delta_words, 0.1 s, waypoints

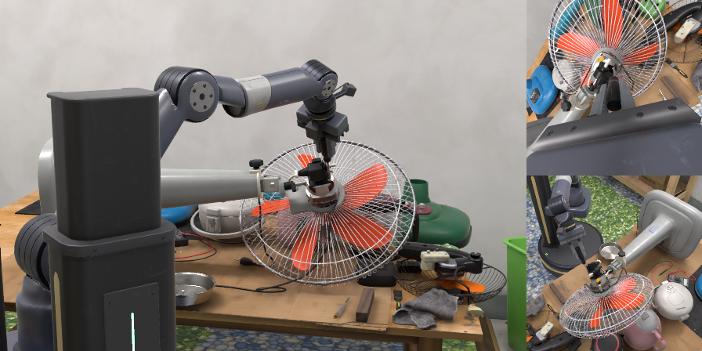R 150 328 1732, 15 78 60, 80 26 -54, 21. Camera 683, 0 22 98, 100 -1 0

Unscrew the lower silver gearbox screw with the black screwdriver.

R right 0 tipaway 0 close 20
